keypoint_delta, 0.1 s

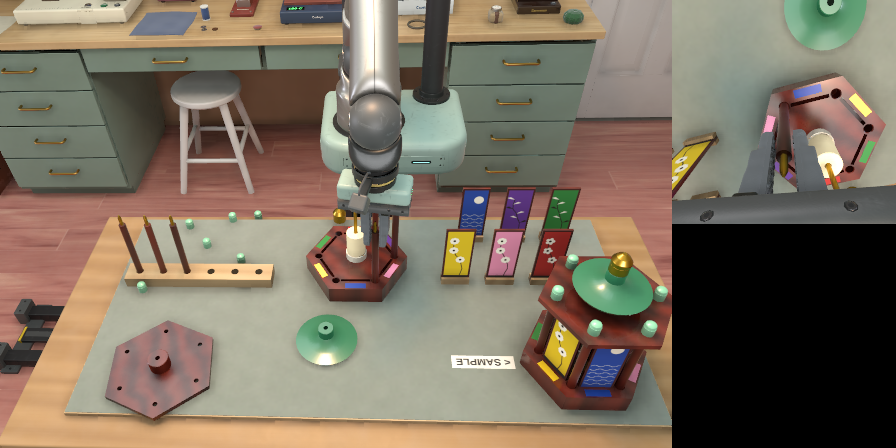R 37 671 697, 1 100 0, -98 1 22, 15. Camera 820, -3 67 74, 100 4 0

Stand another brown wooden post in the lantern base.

R500493500
